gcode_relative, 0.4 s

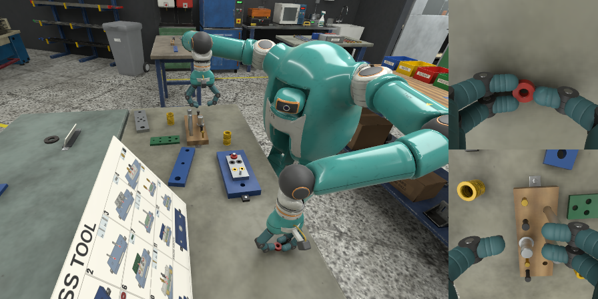R 379 -212 166, 0 -1 -100, 90 -43 0, 34, tips 0 -26 129, 12 25 130, -12 25 131. L 498 333 2, 0 0 -100, 94 -34 0, 13, tips 0 18 128, 12 -13 130, -12 -11 130. Base. Camera 834 517 553, -51 -65 -57, -80 60 3

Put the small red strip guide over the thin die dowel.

T1 G91 G1 X0.0 Y0.0 Z0.0 A0.0 B0.0 C0.0 S33.8
T2 G91 G1 X-19.8 Y-60.2 Z28.5 A0.0 B0.0 C-1.8 S0.0
T2 M100 (thumb) 0.0 -1.5 -0.1
T2 M100 (index) 0.0 1.2 0.6
T2 M100 (middle) 0.0 1.1 0.5
